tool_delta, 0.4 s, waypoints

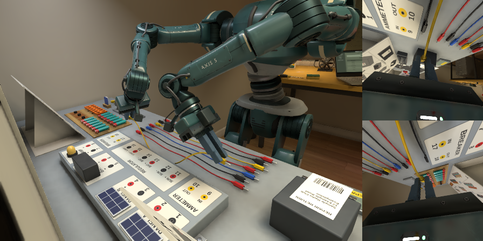R -221 283 752, -38 73 56, -83 0 -56, 12. L 73 281 431, 48 75 -45, 67 0 74, 12. Base. Camera 397, -3 39 92, 100 7 0

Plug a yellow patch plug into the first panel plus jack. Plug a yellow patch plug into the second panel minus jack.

R522518422515538525488 L477471462483539472488 B500500500
